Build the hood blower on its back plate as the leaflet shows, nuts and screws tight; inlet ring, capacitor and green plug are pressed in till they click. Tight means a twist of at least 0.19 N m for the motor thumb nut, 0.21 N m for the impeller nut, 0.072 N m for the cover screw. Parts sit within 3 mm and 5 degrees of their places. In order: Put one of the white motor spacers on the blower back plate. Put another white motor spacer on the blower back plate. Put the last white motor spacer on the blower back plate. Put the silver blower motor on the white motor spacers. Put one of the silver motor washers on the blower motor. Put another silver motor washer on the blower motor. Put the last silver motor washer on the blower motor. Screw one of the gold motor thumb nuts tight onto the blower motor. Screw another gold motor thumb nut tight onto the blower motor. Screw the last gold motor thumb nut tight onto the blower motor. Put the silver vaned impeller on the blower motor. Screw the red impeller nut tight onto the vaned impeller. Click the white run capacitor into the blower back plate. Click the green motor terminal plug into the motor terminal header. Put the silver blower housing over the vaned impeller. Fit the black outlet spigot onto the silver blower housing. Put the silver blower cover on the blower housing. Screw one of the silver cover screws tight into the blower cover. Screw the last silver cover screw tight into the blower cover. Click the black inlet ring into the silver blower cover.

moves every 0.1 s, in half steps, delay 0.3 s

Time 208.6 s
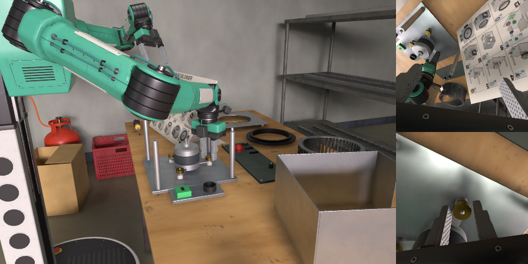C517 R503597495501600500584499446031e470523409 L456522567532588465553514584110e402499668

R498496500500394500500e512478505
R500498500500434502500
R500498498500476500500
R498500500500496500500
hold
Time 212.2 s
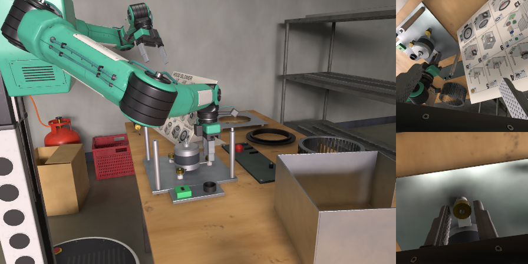C517 R503597495501600500529499404031e468526409 L456522567532588465553514584110e402499668

R498486500
R498472500
R498454500
R498442500
R498434500
R498436500
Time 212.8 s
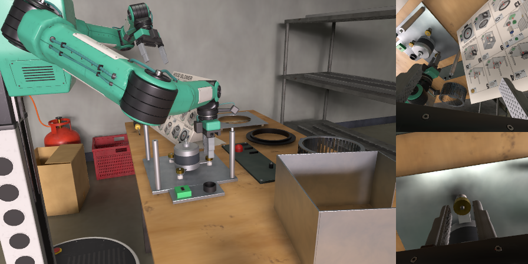C517 R503593495501600500529499404031e468525409 L456522567532588465553514584110e402499668

R496448500
R498462500
R498480500
hold
hold
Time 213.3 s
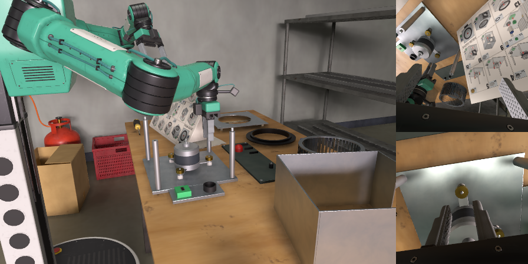C517 R503578495501600500529499404031e470520407 L456522567532588465553514584110e402499668

hold
B500496504
B499489509
B498480516
B498471522
B498463528
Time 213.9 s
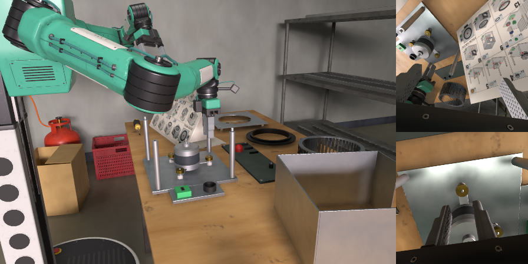C517 R503576495501600499530499405031e471519407 L456522568532588465552514584110e402499667

B498455534
B498449539
B498444543
B498438547
B498434551
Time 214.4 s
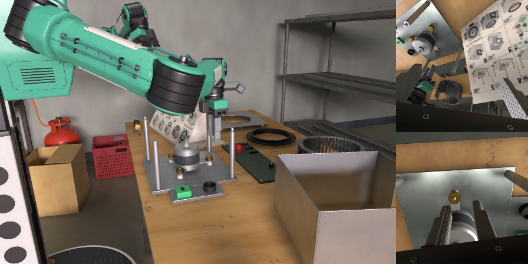C517 R509577491501600500539499408031e483519401 L455522559535588468544514589110e392499654

B498430554
B498429555
B498428555
B498427556
B498428555
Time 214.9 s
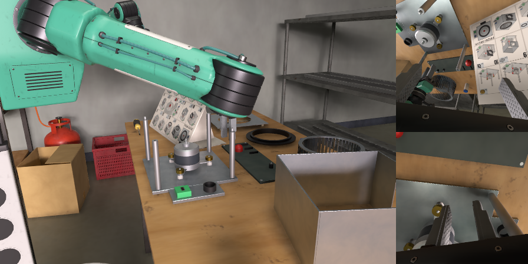C517 R520577486501600500555499416031e510519394 L454522543541588475527514595110e375499627

B498431553
B498434551
B498438548
B498442544
B498448539
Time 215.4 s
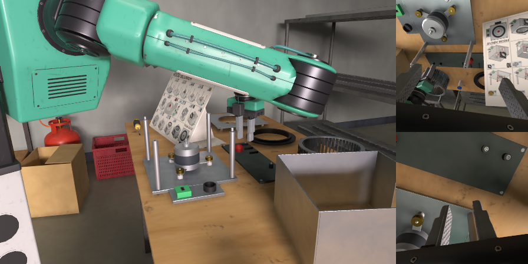C517 R533577483501600500571499429031e542519391 L457522525545588484507514599110e363499592

B498456534
B498463529
B498470523
B499478517
B499487510
